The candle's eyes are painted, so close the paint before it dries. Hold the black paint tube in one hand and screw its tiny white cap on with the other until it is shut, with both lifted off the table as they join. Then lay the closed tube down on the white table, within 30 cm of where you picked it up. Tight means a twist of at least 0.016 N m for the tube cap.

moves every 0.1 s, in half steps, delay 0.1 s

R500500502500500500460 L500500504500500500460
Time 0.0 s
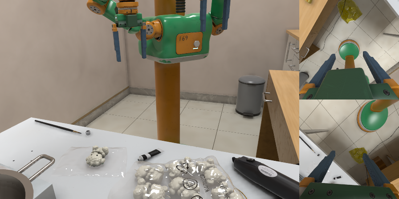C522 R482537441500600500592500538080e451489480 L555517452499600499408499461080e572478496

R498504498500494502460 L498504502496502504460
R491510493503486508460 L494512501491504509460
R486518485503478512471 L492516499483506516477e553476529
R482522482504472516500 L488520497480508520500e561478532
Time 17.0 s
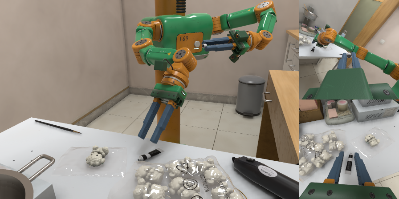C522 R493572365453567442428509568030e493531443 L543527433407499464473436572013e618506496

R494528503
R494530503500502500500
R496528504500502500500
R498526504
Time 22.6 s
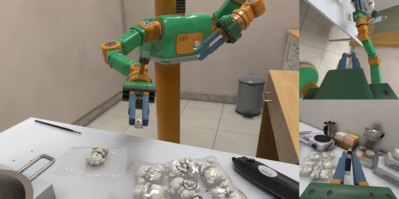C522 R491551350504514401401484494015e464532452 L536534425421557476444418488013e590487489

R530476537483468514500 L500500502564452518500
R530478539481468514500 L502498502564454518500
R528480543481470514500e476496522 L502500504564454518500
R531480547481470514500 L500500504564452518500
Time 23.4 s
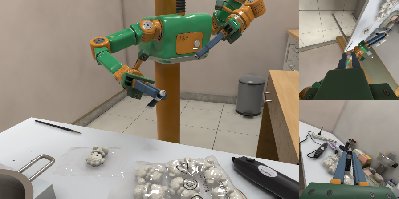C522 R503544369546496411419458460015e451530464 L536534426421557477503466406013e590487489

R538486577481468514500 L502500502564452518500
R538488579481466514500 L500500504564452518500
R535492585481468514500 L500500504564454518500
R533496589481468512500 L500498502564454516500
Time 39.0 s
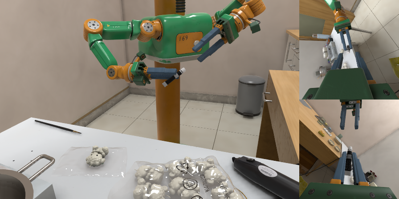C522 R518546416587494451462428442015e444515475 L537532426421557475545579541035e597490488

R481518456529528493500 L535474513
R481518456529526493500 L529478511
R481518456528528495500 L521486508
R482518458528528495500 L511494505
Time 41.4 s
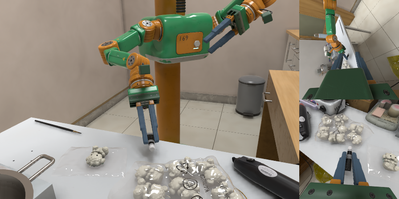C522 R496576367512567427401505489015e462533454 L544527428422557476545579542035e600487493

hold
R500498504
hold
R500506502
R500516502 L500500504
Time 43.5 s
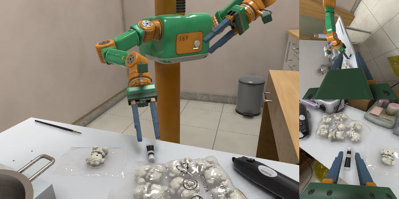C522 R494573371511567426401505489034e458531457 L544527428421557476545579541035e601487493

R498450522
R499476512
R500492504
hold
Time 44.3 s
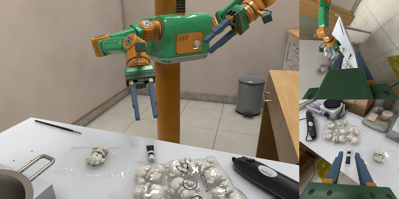C522 R494562375512567426401505489034e455527459 L544527428421557476545579541035e601488493

hold
hold
hold
hold
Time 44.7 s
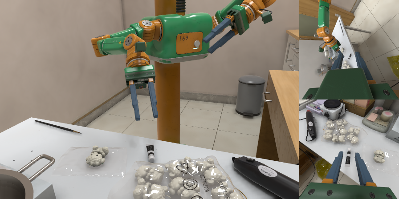C522 R494562375512567426401505489034e455527459 L544527428421557476545579541035e601488493

hold
hold
hold
hold
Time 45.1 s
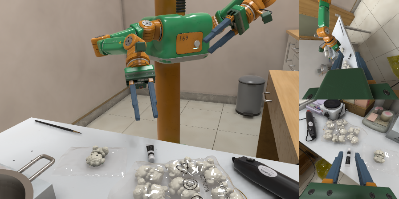C522 R494562375512567426401505489034e455527459 L544527428421557476545579541035e601488493

hold
hold
hold
hold
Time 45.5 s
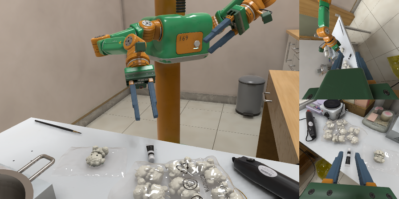C522 R494562375512567426401505489034e455527459 L544527428421557476545579541035e601488493

hold
hold
hold
hold
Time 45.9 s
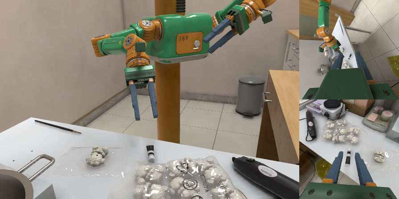C522 R494562375512567426401505489034e455527459 L544527428421557476545579541035e601488493

hold
hold
hold
hold
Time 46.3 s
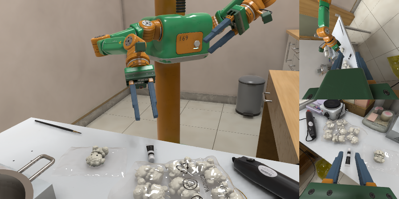C522 R494562375512567426401505489034e455527459 L544527428421557476545579541035e601488493

done
